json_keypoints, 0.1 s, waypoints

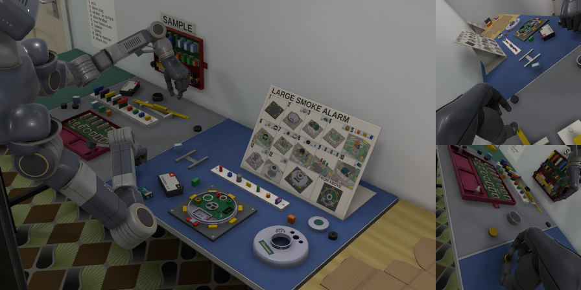R 317 147 14, 2 4 -100, 32 95 5, 4, tips 18 33 106, 18 60 108, 6 43 64, -10 41 57, -21 40 53. L 528 457 115, 0 0 -100, -49 87 0, 12, tips 15 -28 124, 15 -65 125, 7 -44 74, -10 -40 66, -21 -39 59. Base. Camera 209 -1402 1070, 21 82 -53, 97 -25 -1
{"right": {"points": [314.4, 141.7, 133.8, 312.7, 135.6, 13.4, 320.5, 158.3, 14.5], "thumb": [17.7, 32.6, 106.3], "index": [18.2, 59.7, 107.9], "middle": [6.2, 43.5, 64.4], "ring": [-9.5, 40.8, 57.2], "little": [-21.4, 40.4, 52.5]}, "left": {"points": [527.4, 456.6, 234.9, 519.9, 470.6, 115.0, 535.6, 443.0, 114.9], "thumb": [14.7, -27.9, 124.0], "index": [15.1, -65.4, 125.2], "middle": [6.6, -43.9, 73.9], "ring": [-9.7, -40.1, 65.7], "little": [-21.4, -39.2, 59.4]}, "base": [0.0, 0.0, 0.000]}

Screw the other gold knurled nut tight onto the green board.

{"right": {"points": [315.2, 142.1, 148.6, 313.1, 137.5, 28.3, 319.7, 156.4, 29.1], "thumb": [18.2, 37.5, 103.9], "index": [19.2, 53.9, 105.3], "middle": [6.2, 44.5, 62.7], "ring": [-9.6, 40.9, 56.7], "little": [-21.4, 41.3, 50.7]}, "left": {"points": [527.0, 456.8, 234.1, 519.2, 470.7, 114.1, 535.1, 443.4, 114.1], "thumb": [14.7, -28.0, 124.0], "index": [14.6, -65.4, 125.2], "middle": [6.4, -44.0, 73.0], "ring": [-9.7, -40.0, 65.3], "little": [-21.2, -39.3, 58.5]}, "base": [-0.2, -0.1, 0.000]}
